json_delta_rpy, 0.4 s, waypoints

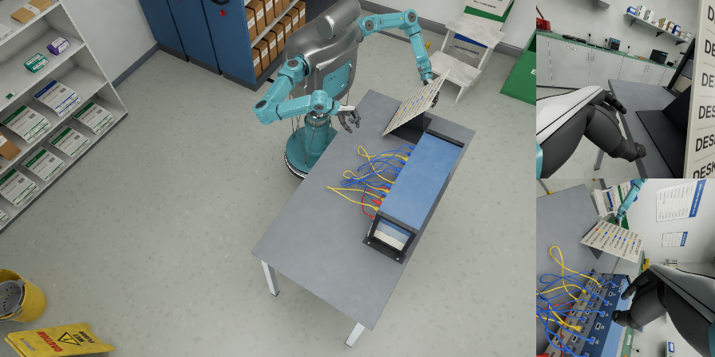R 515 -270 1190, 65 0 -76, 1 100 1, 14, tips 15 26 124, 15 68 126, 6 44 74. L 482 385 838, 26 -80 -54, -95 -31 0, 46, tips 15 -5 124, 15 -88 125, 6 -43 74. Base. Camera 1184 -1133 2526, -45 26 -85, 62 78 -9

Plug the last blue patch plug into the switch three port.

{"right": {"thumb": {"thumb_x": 0.3, "thumb_y": 0.3, "thumb_z": 0.0}, "index": {"index_x": 0.1, "index_y": -0.2, "index_z": -0.4}, "middle": {"middle_x": 0.0, "middle_y": 0.1, "middle_z": 0.2}}, "left": {"position": {"x": 2.9, "y": -8.9, "z": -5.7}, "thumb": {"thumb_x": 0.0, "thumb_y": 0.3, "thumb_z": -0.1}, "index": {"index_x": 0.0, "index_y": -0.2, "index_z": 0.0}, "middle": {"middle_x": -0.1, "middle_y": -0.1, "middle_z": -0.7}}}
